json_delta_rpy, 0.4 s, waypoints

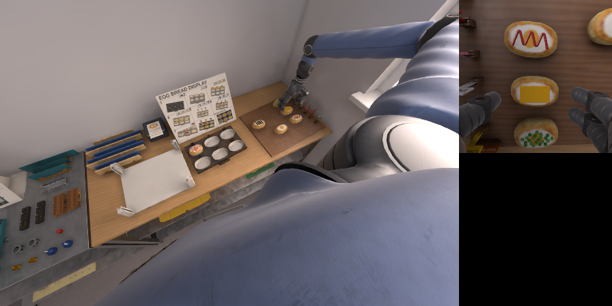R 602 -791 90, 0 1 -100, 10 100 1, 94, tips 0 -59 177, 15 57 178, -15 58 178. Base. Head -31 60. Camera 112 -45 858, 43 -25 -87, -51 -86 0

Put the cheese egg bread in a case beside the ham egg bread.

{"arm": {"position": {"x": 1.4, "y": -1.3, "z": -31.6}, "rotation": {"roll": -0.1, "pitch": 0.0, "yaw": 0.0}, "thumb": {"thumb_x": 0.0, "thumb_y": -0.2, "thumb_z": 0.0}, "index": {"index_x": 0.0, "index_y": 0.4, "index_z": 0.0}, "middle": {"middle_x": 0.0, "middle_y": 0.4, "middle_z": 0.0}}}
